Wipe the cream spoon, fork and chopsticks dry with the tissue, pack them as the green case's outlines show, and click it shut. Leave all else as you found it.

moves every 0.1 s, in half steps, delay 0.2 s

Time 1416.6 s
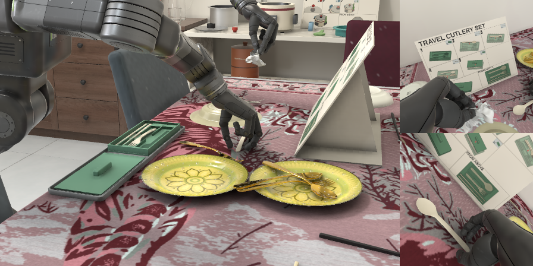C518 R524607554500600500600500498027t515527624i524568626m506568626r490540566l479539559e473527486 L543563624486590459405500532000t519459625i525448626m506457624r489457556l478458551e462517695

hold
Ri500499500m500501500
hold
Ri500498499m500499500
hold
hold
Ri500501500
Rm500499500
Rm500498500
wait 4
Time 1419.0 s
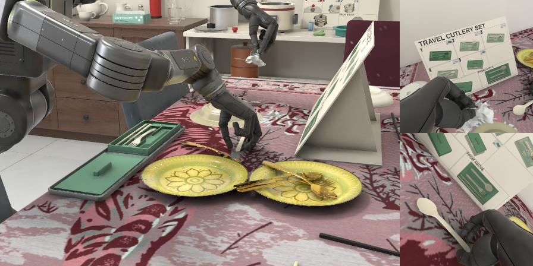C518 R524607554499600500600501498025t515527624i524567625m506567625r490540566l479539559e466546483 L543564624486590459405500532000t519459625i525448626m506457624r489457556l478458551e462517695

Rt499499500
hold
R498494498
R498484498
R496472497500498498500
R495466495
R490462488501490496500
R485458479501476492500
R481456472502466490500
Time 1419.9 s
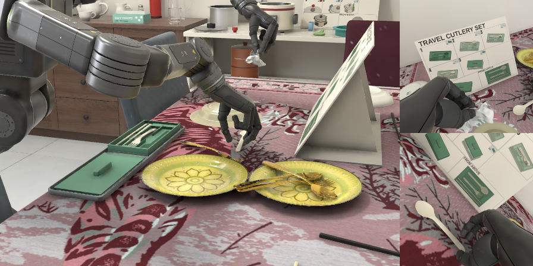C518 R523601552501600500600499501025t515527624i524567625m506567625r490540566l479539559e465544480 L543564624486590459405500532000t519459625i525448626m506457624r489457556l478458551e462517695

R479456468502462490500
R476458463504462491500
R475460459504464489500
R474462455506464489500
R472466452508464489500
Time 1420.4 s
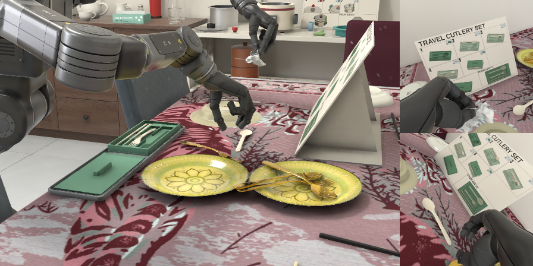C518 R519590544510599503594490533025t515527624i524567625m506567625r490540566l479539559e453537464 L543564623486590459405500532000t519459625i525448626m506457624r489457556l478458551e462517695

R472468450508462491500
R472470450506464491500
R474468453506464491500
R474470455508464491500
R480474462506470491500
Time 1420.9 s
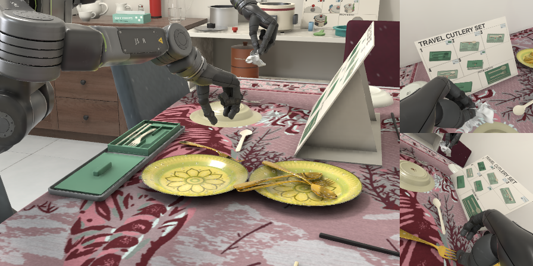C518 R512582532516598513577479560025t515527624i524567625m506567625r490540566l479539559e435530451 L543563623486590459405500532000t519459625i525448626m506457624r489457556l478458551e462517695

R491486480
Rt501500500
hold
R498498502
hold
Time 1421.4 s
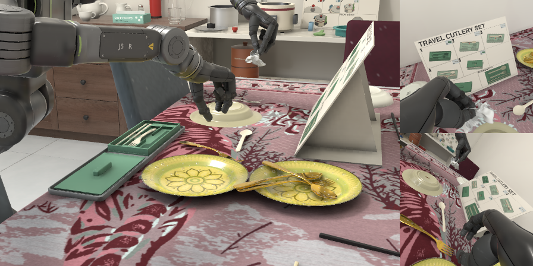C518 R510579527518597518567475569025t515527624i524567625m506567625r490540566l479539559e429527449 L543564623486590459405500532000t519459625i525448626m506457624r489457556l478458551e462518695

hold
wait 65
L487516461506500499500
L477534423511502498500
L473542404513504496500t497489496i497509497
L473542404513502496500e539484450
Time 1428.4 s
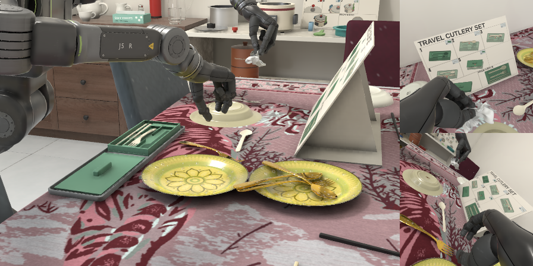C518 R510579527518597518568475569025t515527624i524567625m506567625r490540566l479539559e429527449 L542566618486591462405499533000t519459625i525448626m506457624r489457556l478458551e464517692

L471542403515502497500
L472540406514502499500
L472542408513502498500
L472542408513502498500
L472544406513502496500e539504418
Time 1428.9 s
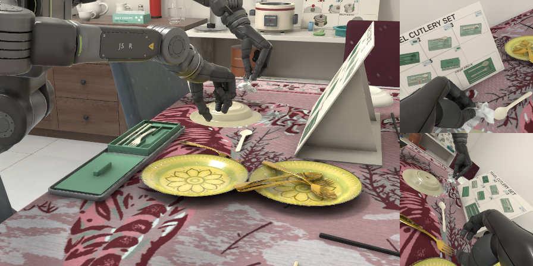C518 R510579527518597518568475569025t515527624i524567625m506567625r490540566l479539559e429527449 L535578594487596474406497535000t519459625i525448626m506457624r489457556l478458551e475515677

L473544410513502496500e536506413
Re502494500 L475546422511502498500
L480550442509502497500
L490552468
L494554487502500498500
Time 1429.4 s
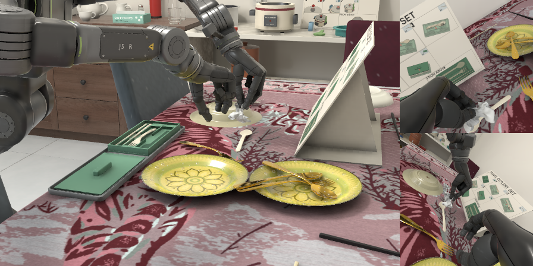C518 R510579527518597518568475569025t515527624i524567625m506567625r490540566l479539559e429526449 L529590571489598485407495536000t519459625i525448626m506457624r489457556l478458551e483518656

L498546500
L498536502
L498526502
L498520502
L502512513
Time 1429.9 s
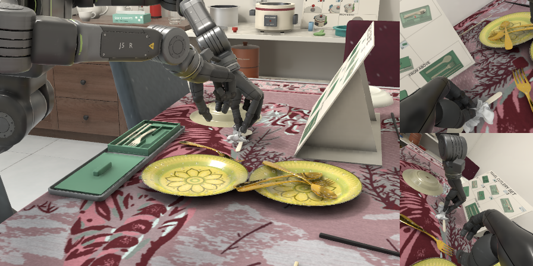C518 R510579527518597518568475569025t515527624i524567625m506567625r490540566l479539559e429527449 L528603568489599487407495536000t519459625i525448626m506457624r489457556l478458551e484526653

L502506521
L502500523e498494512
L501500516
L498500498
L495500481
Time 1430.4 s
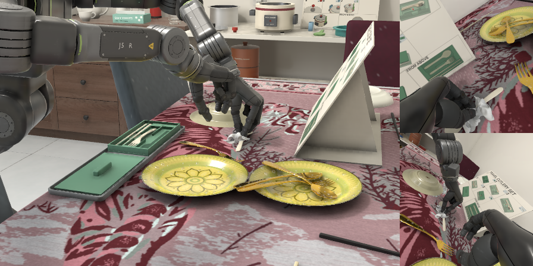C518 R510579527518597518568475569025t515527624i524567625m506567625r490540566l479539559e429527449 L529605571490599487407495536000t519459625i525448626m506457624r489457556l478458551e483526655

L491498472
L489500470t497487495i497510496m500501499
L491500468t497485495m500502499
L491500470t498483494i496511496
L491500470t498482493i495512495m499503498
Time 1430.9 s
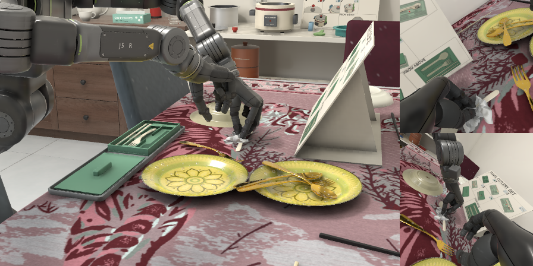C518 R510579527518597518568475569025t515527624i524567625m506567625r490540566l479539559e429527449 L527605566490599487407495536000t519459625i526448626m506457623r489457556l478458551e484527650

L491500470t498480492i494513495m499505497e503500472
L491500470i495513495
L491500472
L491502472
L491502472
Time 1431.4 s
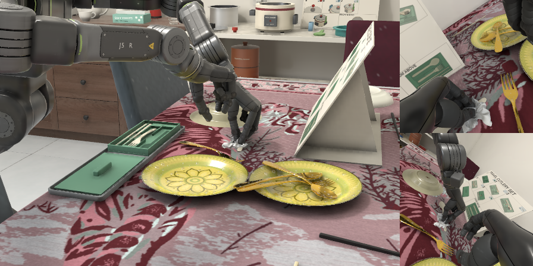C518 R510579527518597518568475569025t515527624i524567625m506567625r490540566l479539559e429526449 L526606558490599487407495536000t519459625i525448626m506457623r489457556l478458551e485528643

L493502472
L492502474
L496500491
L500496510
L504496525
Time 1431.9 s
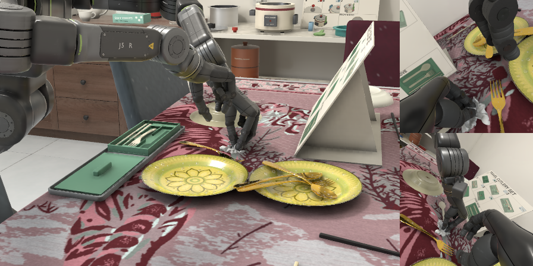C518 R510579527518597518568475569025t515527624i524567625m506567625r490540566l479539559e429526449 L524607551490599487407495536000t519459625i525448626m506457623r489457556l478458551e485530638

L507494532e500490522
L506494534t497483493i496512495m499503498e500488522
L507496532t497482493m499504498
L505496531t497487495i496510496m499501499r500499499
L505496531t496490497i496509497
